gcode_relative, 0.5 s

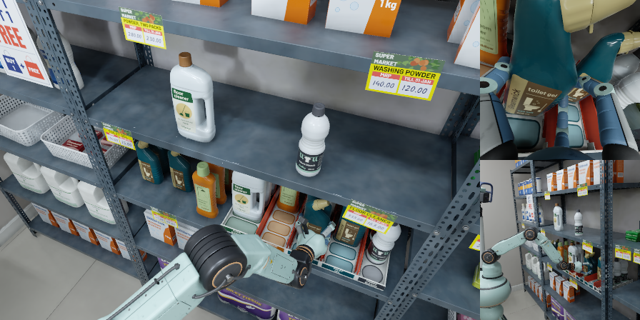R 698 -349 111, 95 -17 -26, -17 -99 0, 73, tips 0 -82 143, 19 17 148, -19 18 148. Base. Camera -39 -378 1071, 66 30 -69, 41 -91 0

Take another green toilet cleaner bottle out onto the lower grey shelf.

G91 G1 X0.3 Y0.7 Z7.5 A0.0 B0.0 C0.0 S58.3
M100 (thumb) 0.0 -11.3 -1.0
M100 (index) 2.3 5.9 2.7
M100 (middle) -3.4 5.5 2.8
